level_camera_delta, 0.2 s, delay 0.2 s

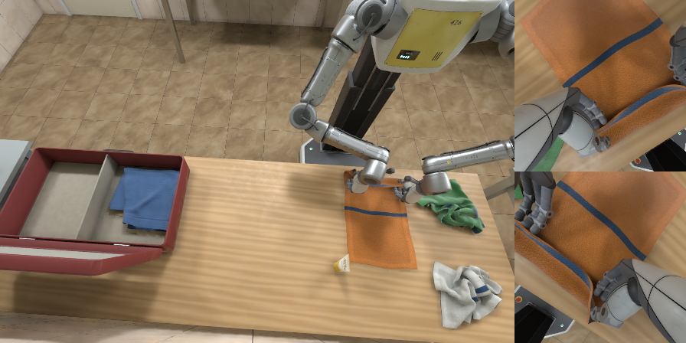R 466 1072 519, 5 64 76, -4 76 -64, 21, tips 15 32 135, 25 70 135, 6 70 136, -11 70 132. L 659 1073 477, 5 64 76, 5 -76 64, 22, tips 15 -31 134, 25 -70 135, 7 -70 135, -11 -70 131. Base. Camera 1117, 1 89 45, 100 -1 0

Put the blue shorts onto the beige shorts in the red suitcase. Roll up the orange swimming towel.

R498483482493500501518t499490500i500509500m500510500r500510500 L499482482492500500519t498510500i500489500m500489500r500489500 B500500500
